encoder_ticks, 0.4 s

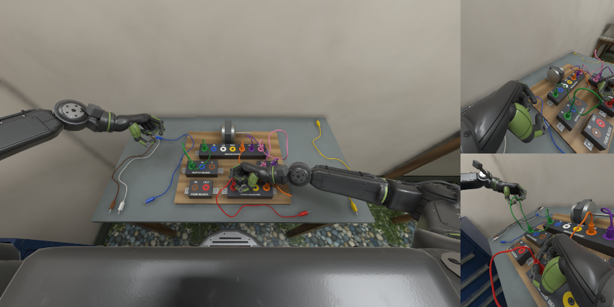R joints 43 53 -83 117 95 -16 20, 306 -6 64, -44 71 -55, 85 53 2, 1, tips 18 35 107, 18 57 109, 7 44 66, -10 42 58, -22 41 52. L joints 90 76 -106 103 131 -40 -11, 440 252 154, -25 -53 -81, -91 42 0, 12, tips 17 -28 107, 17 -66 108, 6 -44 74, -10 -40 66, -22 -39 60. Torso joints 429. Base. Head 0 56. Camera 93 2 586, 56 0 -83, 0 -100 0
2540,2655,1105,3385,3124,1863,2271,1,18,35,107,18,57,109,7,44,66,-10,42,58,-22,41,52,3075,2908,844,3215,3533,1597,1923,12,17,-28,107,17,-66,108,6,-44,74,-10,-40,66,-22,-39,60,429,0,0,2048,2049,2686

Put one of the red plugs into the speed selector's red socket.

2538,2656,1106,3385,3126,1864,2268,11,17,29,107,17,64,108,6,43,73,-10,40,65,-21,39,60,3075,2908,844,3215,3533,1597,1923,12,17,-28,107,18,-66,107,6,-44,75,-10,-40,65,-21,-39,59,429,0,0,2048,2050,2684
